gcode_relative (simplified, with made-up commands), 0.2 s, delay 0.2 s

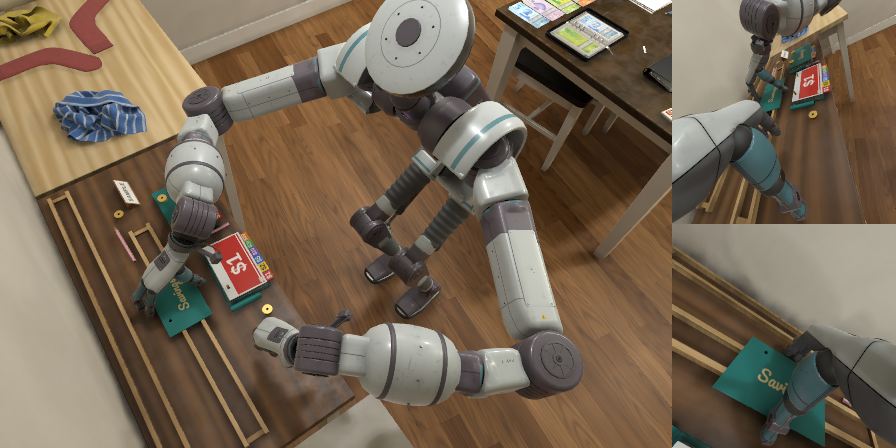R 841 -58 25, 1 1 -100, 100 -6 1, 119, tips 21 -14 151, 30 130 153, 6 130 154. L 717 246 88, 0 1 -100, -37 93 0, 83, tips 21 14 152, 21 -124 154, 9 -54 93. Camera 874 633 1218, -34 -43 -83, -80 60 1

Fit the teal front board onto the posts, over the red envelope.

T1 G91 G1 X-0.1 Y-0.6 Z0.3
T2 G91 G1 X0.0 Y0.0 Z0.0 A0.0 B0.0 C0.0 S82.6
